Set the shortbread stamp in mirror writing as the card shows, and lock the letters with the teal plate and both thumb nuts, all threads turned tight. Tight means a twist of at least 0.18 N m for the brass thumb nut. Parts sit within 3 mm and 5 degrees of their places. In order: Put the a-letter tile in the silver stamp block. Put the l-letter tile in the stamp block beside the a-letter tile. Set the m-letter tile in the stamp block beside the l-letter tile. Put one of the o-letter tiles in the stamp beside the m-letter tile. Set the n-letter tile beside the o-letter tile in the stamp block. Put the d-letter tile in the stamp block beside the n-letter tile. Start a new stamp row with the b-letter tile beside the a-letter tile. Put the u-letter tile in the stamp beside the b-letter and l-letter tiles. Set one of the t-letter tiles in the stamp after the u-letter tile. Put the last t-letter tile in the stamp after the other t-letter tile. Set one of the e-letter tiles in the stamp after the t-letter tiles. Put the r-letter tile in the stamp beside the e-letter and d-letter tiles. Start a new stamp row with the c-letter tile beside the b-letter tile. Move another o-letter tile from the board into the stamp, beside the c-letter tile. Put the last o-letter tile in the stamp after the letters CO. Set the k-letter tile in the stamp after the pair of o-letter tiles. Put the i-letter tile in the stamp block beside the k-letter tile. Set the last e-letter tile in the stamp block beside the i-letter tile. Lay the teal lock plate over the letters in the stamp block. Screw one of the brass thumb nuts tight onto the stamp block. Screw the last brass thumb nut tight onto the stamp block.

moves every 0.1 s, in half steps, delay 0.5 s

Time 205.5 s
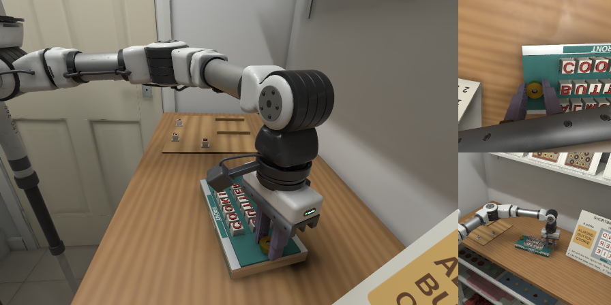C527 R522579313499600500460500592025e470520387

R503500503501556499510
R501500501501526499509
hold
hold
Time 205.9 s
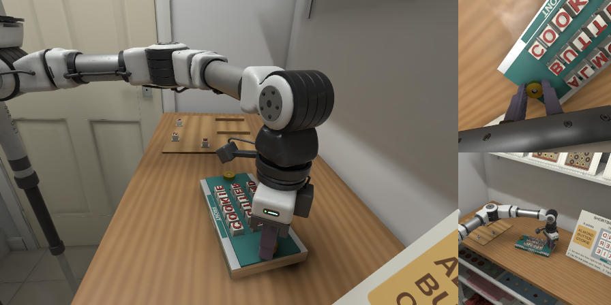C527 R522579313499600500542500591025e470521388

R501500499500492500500
R501500499500454500500
R500500500500410500500
R500500500500384500500
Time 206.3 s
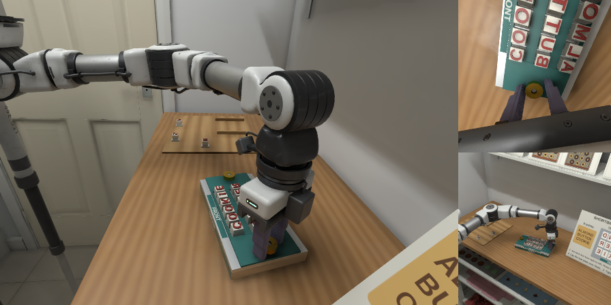C527 R522579314499600500571500570035e470522388

R500500500500380500500
R500500500500380500500
R500500500499380499500
R500500500499378499500
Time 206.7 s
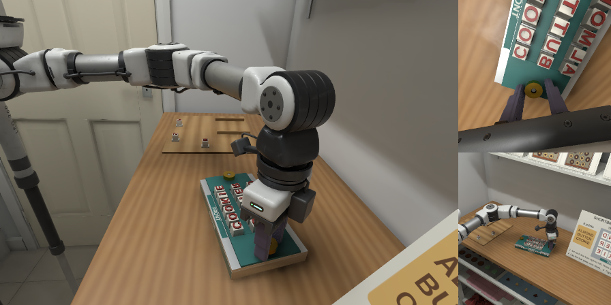C527 R522579314500600501556500583034e470521387

R500500500500378500500
R500500500500378500500
R500500500500380500500e500502500
R500500500500380500500
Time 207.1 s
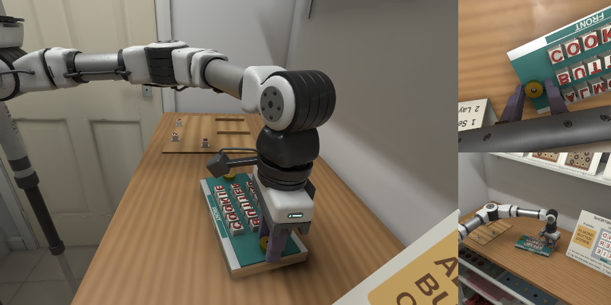C527 R522579313499600501475499597034e470520387

R500500500500380500500
R500498500499378499500
R500498500499378499500
R500500500500380500500
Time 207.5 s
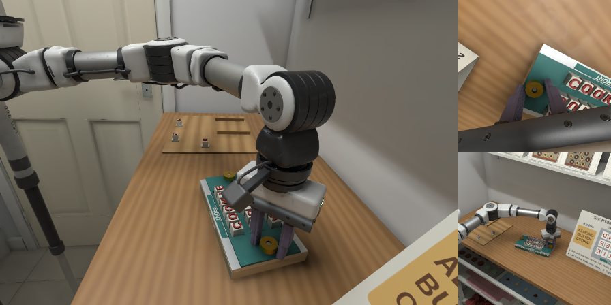C527 R522579313500600501411499545034e470519387

R500502500500380500500
R500502500500380500500
R500500500500378500500
R500498500500378500500
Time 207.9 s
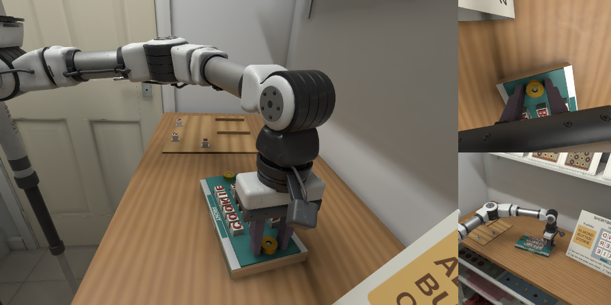C527 R522579314500600500407500463034e470518387

R500500500500380500500
R500500500500380500500
R500500500500380500500
R500500500501378499500
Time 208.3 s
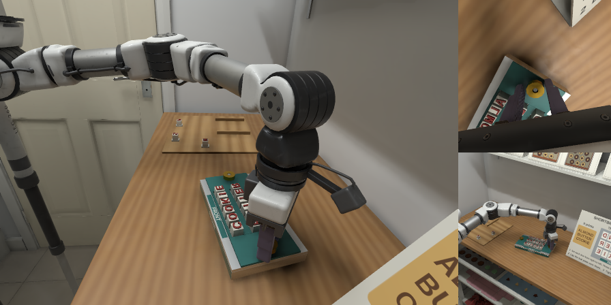C527 R522579314499600501465500406034e470517387

R500500500501378499500
R499500499499380499500
R500500500499388499484
R500500500500426500500
